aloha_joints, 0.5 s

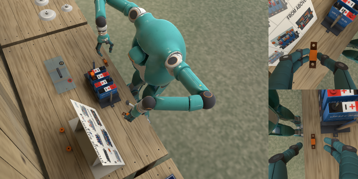R joints 45 83 -33 141 -84 73 -113, 284 -196 119, 1 35 -94, 100 -1 1, 57, tips 0 -38 145, 12 37 146, -12 37 146. L joints 73 108 -64 121 -66 61 -115, 387 347 192, 23 -30 -93, -80 -60 -1, 16, tips 0 17 145, 12 -17 146, -12 -17 146. Torso joints 481. Base. Camera 795 845 1493, -34 -42 -84, -87 48 11
[1.268, 1.893, -1.109, 2.109, -1.147, 1.064, -2.009, 0.13, 0.000, 0.017, 0.145, 0.012, -0.017, 0.146, -0.012, -0.017, 0.146, 0.785, 1.456, -0.584, 2.468, -1.460, 1.281, -1.972, 0.45, 0.000, -0.038, 0.145, 0.012, 0.037, 0.146, -0.012, 0.037, 0.146, 0.481, 0.000, 0.000, 0.000]

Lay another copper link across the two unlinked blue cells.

[1.429, 1.464, -1.098, 2.083, -1.282, 1.193, -1.879, 0.01, 0.000, 0.007, 0.142, 0.012, -0.009, 0.143, -0.012, -0.008, 0.143, 0.689, 1.394, -0.672, 2.445, -1.635, 1.230, -1.994, 0.46, 0.000, -0.039, 0.145, 0.012, 0.037, 0.146, -0.012, 0.037, 0.146, 0.481, 0.000, 0.000, 0.000]
